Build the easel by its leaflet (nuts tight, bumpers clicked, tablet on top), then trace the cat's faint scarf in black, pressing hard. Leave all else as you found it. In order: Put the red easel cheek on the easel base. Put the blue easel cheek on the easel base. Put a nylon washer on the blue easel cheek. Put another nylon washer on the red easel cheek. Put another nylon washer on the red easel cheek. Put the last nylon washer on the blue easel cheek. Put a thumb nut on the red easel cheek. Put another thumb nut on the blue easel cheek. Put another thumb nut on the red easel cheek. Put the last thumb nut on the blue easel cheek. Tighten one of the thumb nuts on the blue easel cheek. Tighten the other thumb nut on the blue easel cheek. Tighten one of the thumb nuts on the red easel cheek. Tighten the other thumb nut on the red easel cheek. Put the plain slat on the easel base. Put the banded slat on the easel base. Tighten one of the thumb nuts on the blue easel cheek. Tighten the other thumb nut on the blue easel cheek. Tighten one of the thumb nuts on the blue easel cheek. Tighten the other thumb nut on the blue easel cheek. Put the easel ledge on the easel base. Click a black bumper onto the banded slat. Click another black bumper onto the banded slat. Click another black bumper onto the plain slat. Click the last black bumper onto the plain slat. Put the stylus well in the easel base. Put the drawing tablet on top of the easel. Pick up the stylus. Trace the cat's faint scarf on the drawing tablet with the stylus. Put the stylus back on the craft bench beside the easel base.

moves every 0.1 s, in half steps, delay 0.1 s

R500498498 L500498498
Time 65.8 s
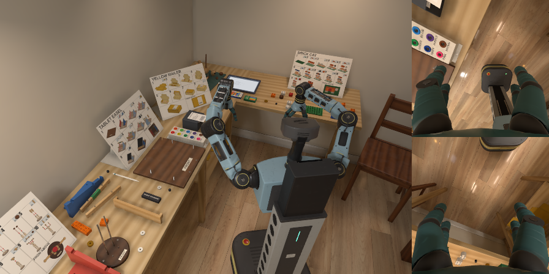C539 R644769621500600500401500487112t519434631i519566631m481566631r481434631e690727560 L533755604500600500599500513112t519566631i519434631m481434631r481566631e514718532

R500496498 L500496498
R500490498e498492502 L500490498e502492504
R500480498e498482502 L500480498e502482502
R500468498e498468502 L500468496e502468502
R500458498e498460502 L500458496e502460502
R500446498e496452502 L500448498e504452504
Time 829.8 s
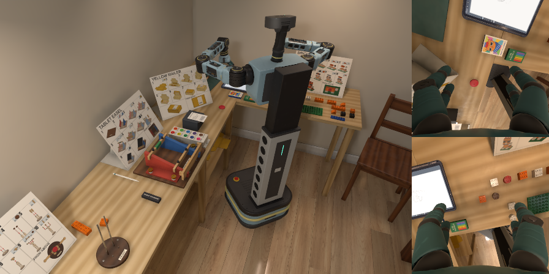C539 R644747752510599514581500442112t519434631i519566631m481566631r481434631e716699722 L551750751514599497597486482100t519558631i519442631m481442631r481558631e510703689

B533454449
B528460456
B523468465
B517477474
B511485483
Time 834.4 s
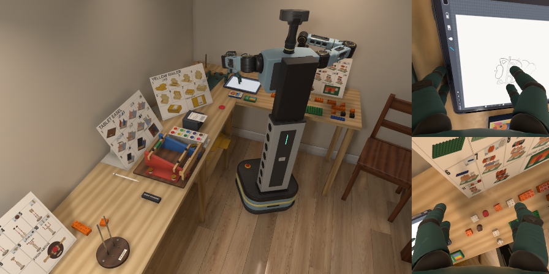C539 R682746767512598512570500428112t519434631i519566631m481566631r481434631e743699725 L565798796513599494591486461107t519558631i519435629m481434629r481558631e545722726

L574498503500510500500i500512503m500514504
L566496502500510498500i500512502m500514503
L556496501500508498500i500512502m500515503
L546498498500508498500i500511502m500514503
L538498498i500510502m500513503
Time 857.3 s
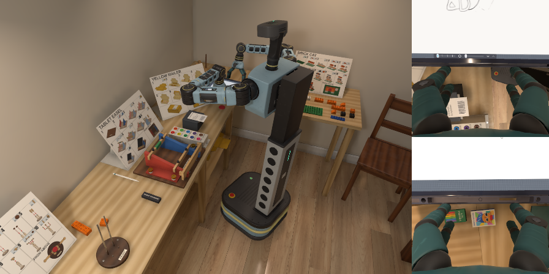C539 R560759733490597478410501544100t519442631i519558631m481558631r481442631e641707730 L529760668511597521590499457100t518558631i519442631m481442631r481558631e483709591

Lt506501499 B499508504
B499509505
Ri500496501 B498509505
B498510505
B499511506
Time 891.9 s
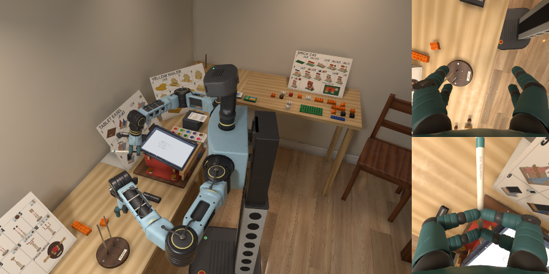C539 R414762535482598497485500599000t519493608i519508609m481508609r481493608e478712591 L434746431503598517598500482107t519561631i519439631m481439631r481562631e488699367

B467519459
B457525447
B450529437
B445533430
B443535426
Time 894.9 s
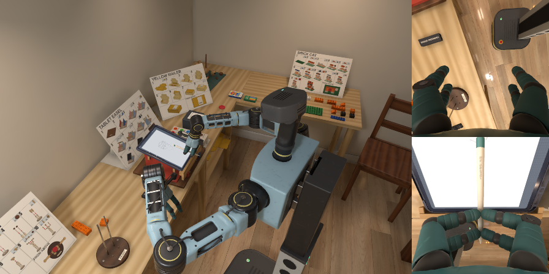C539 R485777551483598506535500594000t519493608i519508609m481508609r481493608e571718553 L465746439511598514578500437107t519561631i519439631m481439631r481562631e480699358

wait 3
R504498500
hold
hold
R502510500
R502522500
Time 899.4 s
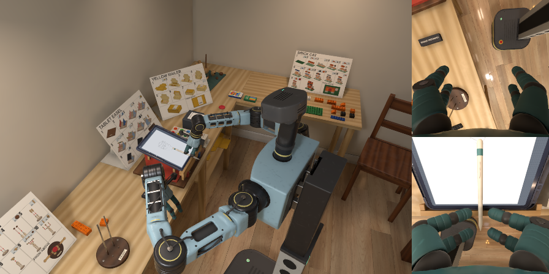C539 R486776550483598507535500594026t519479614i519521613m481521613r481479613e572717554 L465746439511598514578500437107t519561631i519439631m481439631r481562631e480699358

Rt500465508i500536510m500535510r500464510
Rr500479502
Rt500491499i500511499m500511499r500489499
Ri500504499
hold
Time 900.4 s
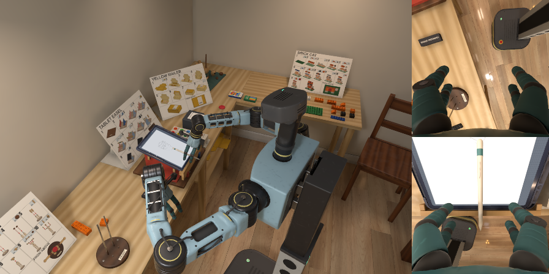C539 R486776550483598507535500594090t519448631i519554632m481553631r481447631e572717554 L465746439511598514578500437107t519561631i519439631m481439631r481562631e480699358

Rt500512500i500489500m500489500r500511500
Rt500513500i500489500m500488500r500512500
Rt500512500i500489500m500489500r500512500
Rt500512500i500489500m500489500r500512500
Rt500512500i500489500m500488500r500512500
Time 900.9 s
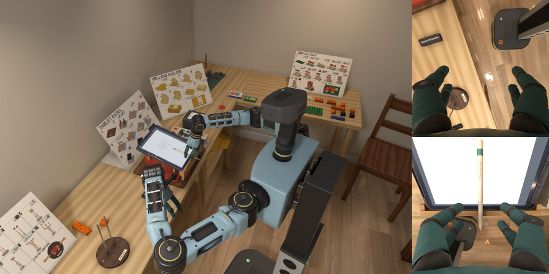C539 R486776550483598507535500594055t519468631i519538631m481537631r481464631e572717554 L465746439511598514578500437107t519561631i519439631m481439631r481562631e480699358

Rt500512500i500488500m500488500r500512500
Rt500505500i500488500m500488500r500512500
Rt500505500i500488500m500493500r500506500
Ri500494500m500494500r500506500
Rt500501499i500498499m500498499r500502499
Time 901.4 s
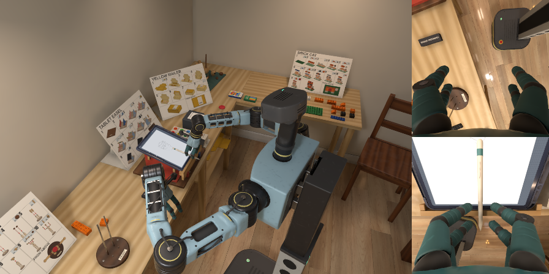C539 R486776550483598507535500594028t519479631i519523632m481523631r481478631e572717554 L465746439511598514578500437107t519561631i519439631m481439631r481562631e480699358

Rt500506498i500491497m500490497r500510497
Rt500501500i500498500m500499500r500501500
Rt500504499i500492498m500493498r500507498
Rt500498501i500501501m500502501r500498501
Rr500498501
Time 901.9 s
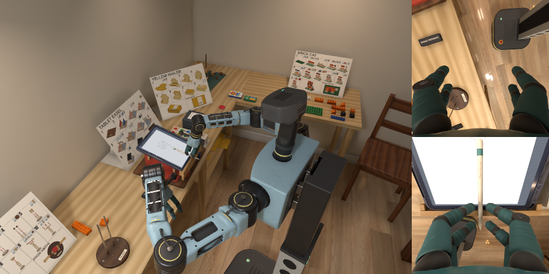C539 R486776550483598507535500594015t519484630i519515630m481516630r481485630e572717554 L465746439511598514578500437107t519561631i519439631m481439631r481562631e480699358

Ri500503501
hold
R504500500
R510506497
R515512495500500502500
R512518497
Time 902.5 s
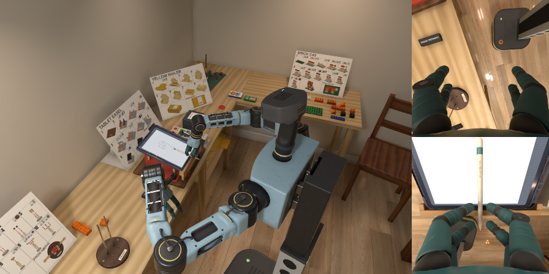C539 R487776550482598507535500594019t519482631i519518631m481518631r481483631e573717555 L464746439511598514578500437107t519561631i519439631m481439631r481562631e480699358

R506520499
R502518500
R500514500
hold
hold
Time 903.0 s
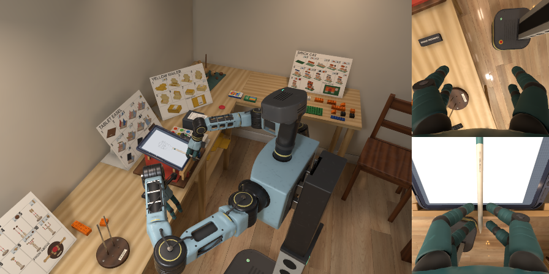C539 R487780550482598507535500594019t519482631i519518631m481518631r481483631e574719554 L464746439511598514578500437107t519561631i519439631m481439631r481562631e480699358

R502500500
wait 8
Rt500504500i500495500m500496500r500505500
hold
Rt500505500i500495500m500495500r500505500
Rt500505500i500495500m500495500r500505500
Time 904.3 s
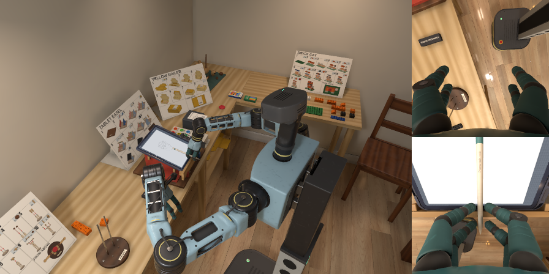C539 R487780550482598507535500594012t519486631i519514631m481515631r481486631e573719554 L465746439511598514578500437107t519561631i519439631m481439631r481562631e480699358

Rt500505500i500495500m500496500r500505500
Rt500505500i500495500m500495500r500505500
Rt500501500i500499500m500499500r500501500
Rt500511495i500482491m500483492r500517491
Rt500521487i500467478m500468479r500532478
Rt500528481i500459467m500460468r500540467
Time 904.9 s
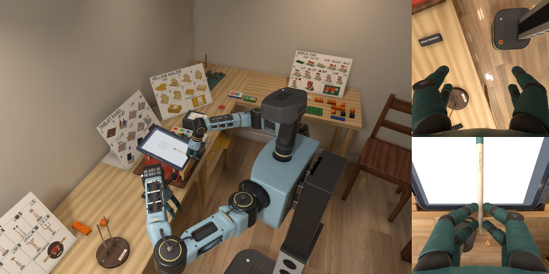C539 R487780550482598507535500594003t519491631i519510631m481510631r481491631e573719554 L465746439511598514578500437107t519561631i519439631m481439631r481562631e480699358

Rr500539469
Rt500526483
hold
Ri500460467
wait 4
R498476504497494508500
R491458505490486515500
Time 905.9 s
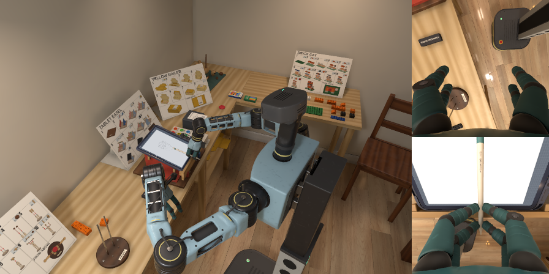C539 R487780550481598506535501594002t519492630i519510631m481510630r481492630e574719555 L464746439511598514578500437107t519561631i519439631m481439631r481562631e480699358

R483450508482476524500
R479458510475470532500
R477468514472466539500
R477474514473468546500e541514510
R479478514475472552500
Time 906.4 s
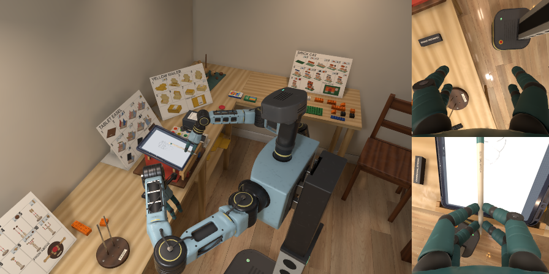C539 R482772552463592487515519597002t519492630i519510631m481510630r481492630e579719557 L465746439511598514578500437107t519561631i519439631m481439631r481562631e480699358

R479480512477476554500
R481482510478480556500
R481484510480484558500
R481486510484490559500
R481486510488498561500
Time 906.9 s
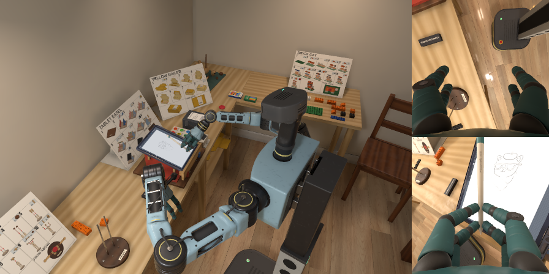C539 R476767554433565465486535593002t519492630i519510631m481510630r481492630e589727557 L465746439511598514578500437107t519561631i519439631m481439631r481562631e480699358

R481486508490506561500
R481488508492512560500
R479488506496518558500
R479488506499524556500
R480488504503532553500t500525484i500460466m500461468r500538470
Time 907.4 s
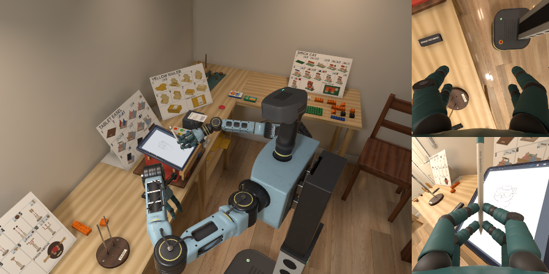C539 R471763556410530469479531593002t519492630i519510631m481510630r481492630e594739550 L465746439511598514578500437107t519561631i519439631m481439631r481562631e480699358

R480488504505538547500
R478488504508546541500
R478488504509550535500
R476486502511554529500
R476484504514556523500
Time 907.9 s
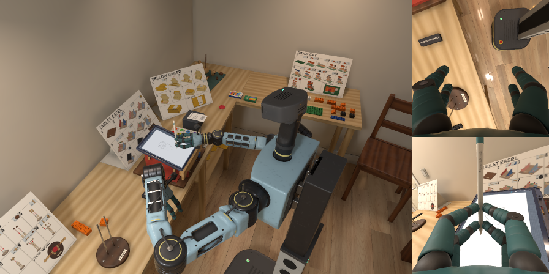C539 R466760557400505496498523597001t519492630i519509631m481510630r481492630e595751540 L465746439511598514578500437107t519561631i519439631m481439631r481562631e480699358

R472482503515558515500e467528451
R472482503515560510500e457512468
R468482503514562501500
R465484505514560497500
R463494504511552493500
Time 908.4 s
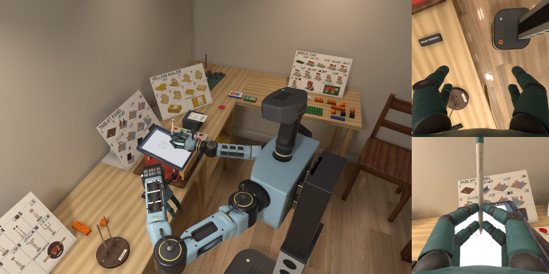C539 R459756560409495541540512591001t519492630i519509631m481510630r481492630e586756529 L465746439511598514578500437107t519561631i519439631m481439631r481562631e480699359

R465506505509542493500
R476508502505526494500
hold
hold
hold
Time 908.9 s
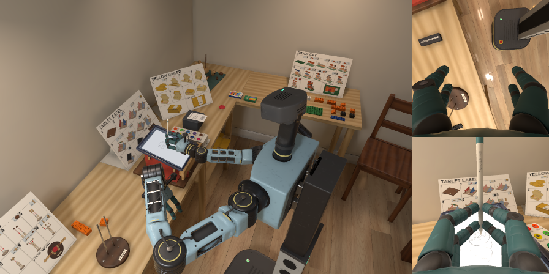C539 R454758561418496557557507582001t519492630i519509631m481510630r481492630e576755524 L464746439511598514578500437107t519561631i519439631m481439631r481562631e480699359

hold
hold
R498508484
R495518471
R493526467
R494526475
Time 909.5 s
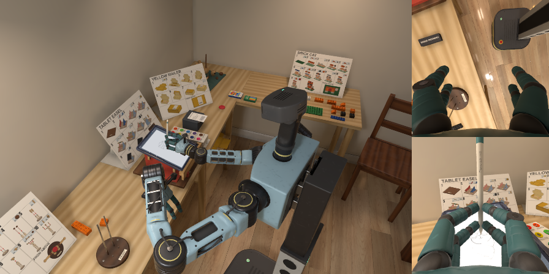C539 R454759558418496557557507582001t519492630i519509631m481510630r481492630e575756521 L464746439511598514578500437107t519561631i519439631m481439631r481562631e480699358

hold
R500508496
hold
hold
hold
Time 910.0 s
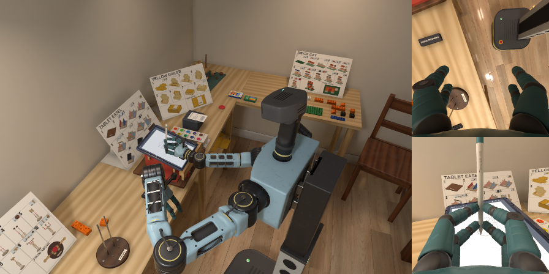C539 R453762556418496557557507582001t519492630i519509631m481510630r481492630e574756520 L465746439511598514578500437107t519561631i519439631m481439631r481562631e480699359

R502504502
R502510502
R502510502
hold
R502500500
hold
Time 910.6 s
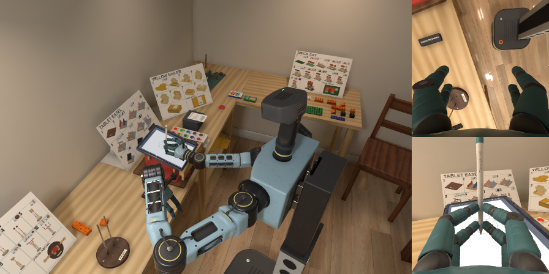C539 R452764556418496557557507582001t519492630i519509631m481510630r481492630e574756520 L464746439511598514578500437107t519561631i519439631m481439631r481562631e480699358

hold
R502500500
hold
Rt500524485i500460466
hold
hold
R505502494
R507504489
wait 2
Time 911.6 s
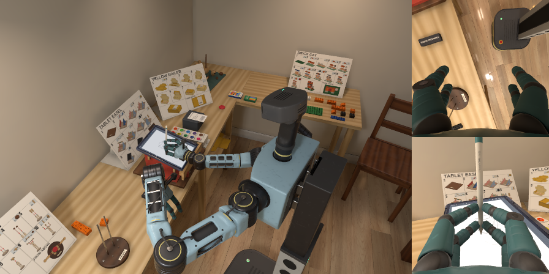C539 R453764555418496558557507582002t519491630i519509630m481510630r481492630e574756520 L465746439511598514578500437107t519561631i519439631m481439631r481562631e480699359

hold
hold
R506504497
R509504495
R513506495
R513506495
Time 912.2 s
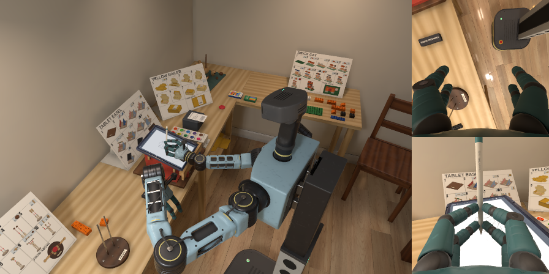C539 R454765554418495557557507582002t519491630i519509630m481510630r481492630e575757520 L465746439511598514578500437107t519561631i519439631m481439631r481562631e480699359

hold
R508504499
hold
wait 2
R508504501
R510504503
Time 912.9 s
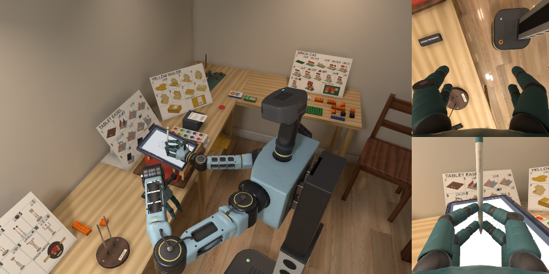C539 R454765554418495557557507582002t519491630i519509630m481509630r481492630e576757520 L464746439511598514578500437107t519561631i519439631m481439631r481562631e480699359

R512504503
R512504505
R513504507
R513504509
hold
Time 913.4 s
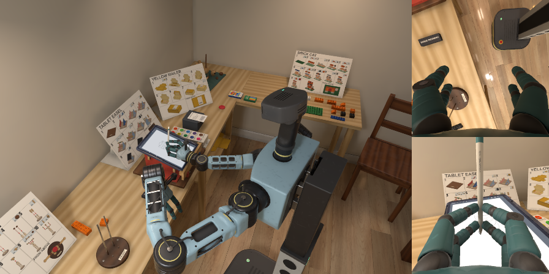C539 R456765554418495557557507582002t519491630i519509630m481509630r481491630e577758520 L464746439511598514578500437107t519561631i519439631m481439631r481562631e480699359

hold
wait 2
R508504505
R511504509
R515504512
R515504512
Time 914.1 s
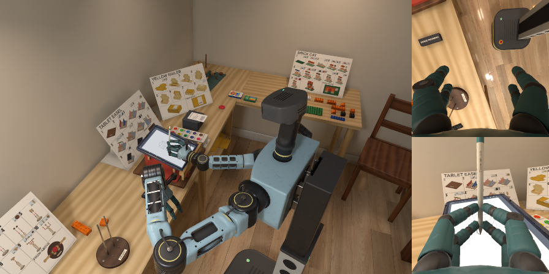C539 R457765555418496557557507582002t519491630i519509630m481509630r481491630e579758521 L464746439511598514578500437107t519561631i519439631m481439631r481562631e480699359

R515504512
R513504509
R515504512
R513504509
R511504509
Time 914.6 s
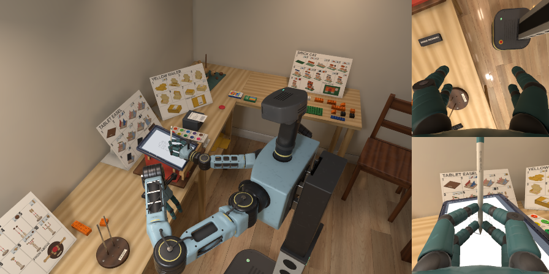C539 R459766557418496557557507582002t519491630i519509630m481509630r481491630e581758522 L465746439511598514578500437107t519561631i519439631m481439631r481562631e480699359

hold
hold
hold
R507504507
R511504509
R513504513
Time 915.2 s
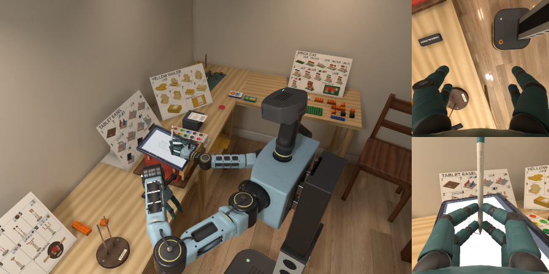C539 R460766558418496557557508582002t519491630i519509630m481509630r481491630e581759522 L464746439511598514578500437107t519561631i519439631m481439631r481562631e480699359

R513504513
R513504513
R511504513
R509504513
R505502515
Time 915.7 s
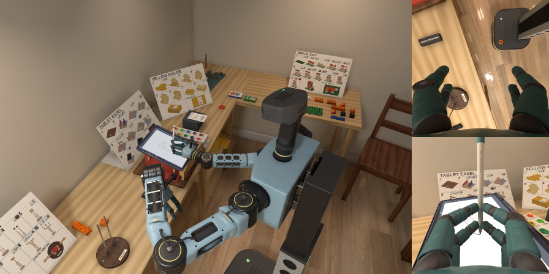C539 R462766560418496557557508582002t519491630i519509630m481509630r481491631e583759523 L465746439511598514578500437107t519561631i519439631m481439631r481562631e480699359

R503502514
R501500514
R501500512
Re495496510
hold
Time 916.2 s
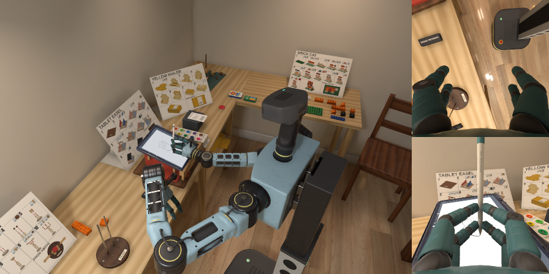C539 R462766561418496557557508582002t519491630i519509630m481509630r481491631e583758523 L465746439511598514578500437107t519561631i519439631m481439631r481562631e480699359

hold
hold
R499500508
R497500510
R495498514
R493498511
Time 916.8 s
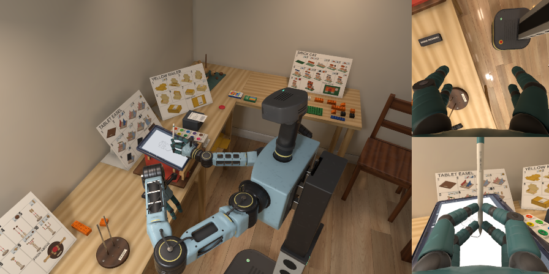C539 R462766562418496557557508582002t519491630i519509630m481509630r481491630e582758524 L465746439511598514578500437107t519561631i519439631m481439631r481562631e480699359

R491498511
R491498509
R489498507
R490498503
R490498499
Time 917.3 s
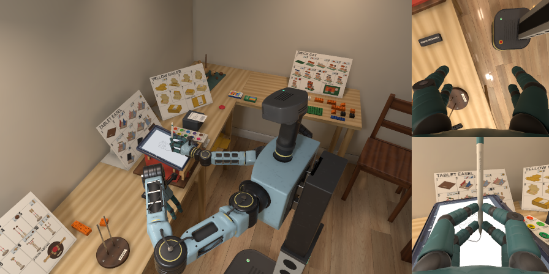C539 R460765563418496557557507582002t519491630i519509630m481509630r481491630e580757525 L465746439511598514578500437107t519561631i519439631m481439631r481562631e480699359

hold
R496500498
hold
hold
R496500496
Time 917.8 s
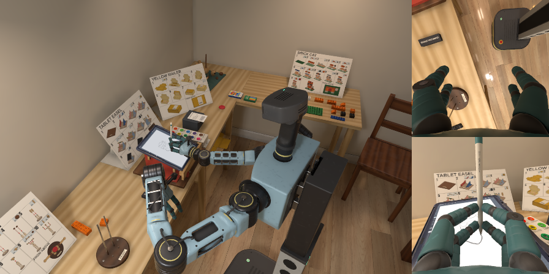C539 R459765563418496558557507582002t519491630i519509630m481509630r481491630e579757524 L465746439511598514578500437107t519561631i519439631m481439631r481562631e480699359

R495500493
R493500491
R491498489
R491498489
R489498489
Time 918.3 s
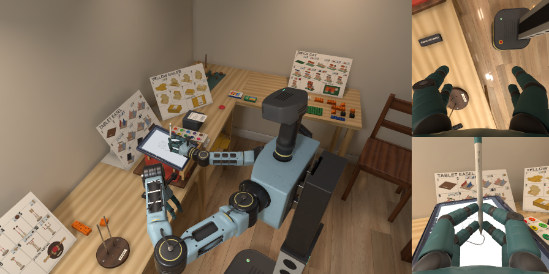C539 R457765562418496558557507582002t519491630i519509630m481509630r481492630e578757524 L465746439511598514578500437107t519561631i519439631m481439631r481562631e480699359

R491498489
R491498487
R491498489
R491498489
R495500491500500500500
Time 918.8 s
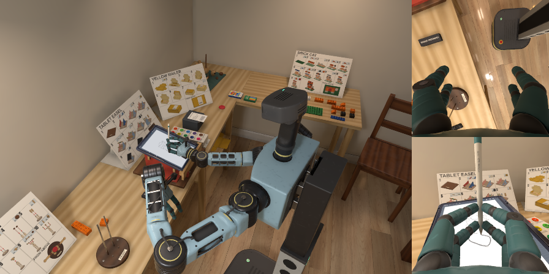C539 R455765560418496558557507582002t519491630i519509630m481509630r481492630e576756522 L465746439511598514578500437107t519561631i519439631m481439631r481562631e480699359

hold
hold
R500500498
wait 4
R506492501
R508482501
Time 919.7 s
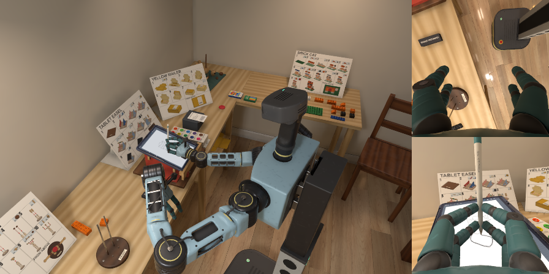C539 R455764559418496558557506582002t519491630i519509630m481509630r481491630e576756522 L465746439511598514578500437107t519561631i519439631m481439631r481562631e480699359

R507466507
R503456508
R501464508
R502478504
hold
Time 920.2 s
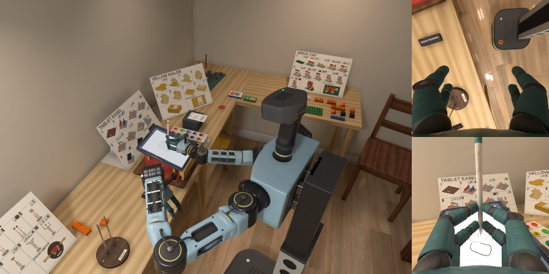C539 R455758561418496558557507582002t519491630i519509630m481509630r481491630e577756523 L465746439511598514578500437107t519561631i519439631m481439631r481562631e480699358

hold
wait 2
R495486493500492502500e497492512
R475456471497476506500e493482527
R450416435495450512500t500525486r500539469e489464553
R434386393490424515500e484440581
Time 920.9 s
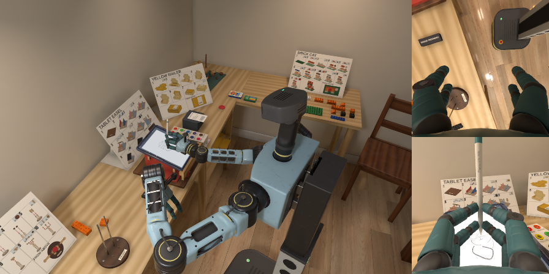C539 R454756559416495554554507584002t519491630i519509630m481509630r481491630e577755525 L464746439511598514578500437107t519561631i519439631m481439631r481562631e480699359

R444386376488414515500e483422593
R465414386489422513500e484426581
R484446412491438507500e489452547
R494470437493454505500e493488509
R500484458494468501500e495510485
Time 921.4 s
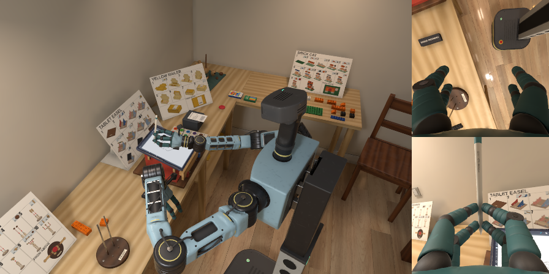C539 R442736535401487504501517598002t519491630i519509630m481509630r481491630e573742540 L464746439511598514578500437107t519561631i519439631m481439631r481562631e480699358

R502492476e498516480
R505496488e499512486
Re499506492
hold
hold
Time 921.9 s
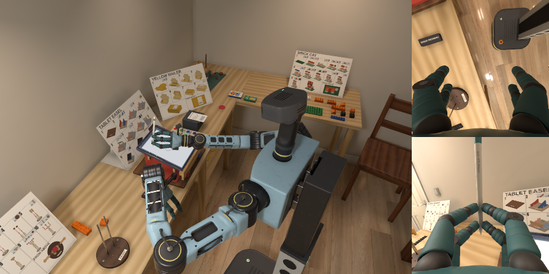C539 R442735531401487493491520598002t519491630i519509630m481509630r481491630e573744538 L464746439511598514578500437107t519561631i519439631m481439631r481562631e480699358

hold
hold
hold
R504496500
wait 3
R504496498500498500500
R503494492500496498500
R504492482499490494500e495470528
